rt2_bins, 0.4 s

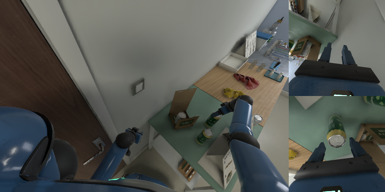R 700 -378 178, 20 17 -97, -64 77 0, 78. L 380 148 187, 56 -9 -82, 15 99 0, 36. Base. Camera 104 22 918, 62 19 -76, 29 -96 0

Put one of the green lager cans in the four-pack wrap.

0 128 128 128 128 128 128 152 128 128 128 128 128 128 158 128 128 128
